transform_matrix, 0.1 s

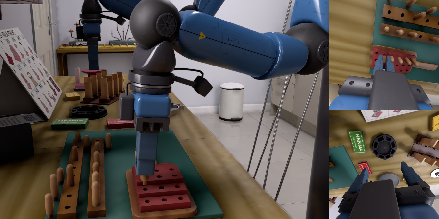R 582 -261 166, 0 0 -100, 0 -100 0, 94. L 503 339 80, 8 0 -100, -1 -100 0, 11. Base. Camera 569 869 316, -18 -95 -26, -98 18 0
right matrix: 1.000 0.000 -0.001 0.582 0.000 -1.000 0.000 -0.261 -0.001 0.000 -1.000 0.166; gripper: 0.094
left matrix: 0.996 -0.013 0.084 0.503 -0.013 -1.000 -0.001 0.339 0.084 0.000 -0.996 0.080; gripper: 0.011
base: 0.000 0.000 0.000

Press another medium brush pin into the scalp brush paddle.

right matrix: 1.000 0.000 0.000 0.582 0.000 -1.000 0.000 -0.261 0.000 0.000 -1.000 0.166
left matrix: 0.996 -0.013 0.087 0.503 -0.013 -1.000 0.000 0.339 0.087 -0.001 -0.996 0.068; gripper: 0.000
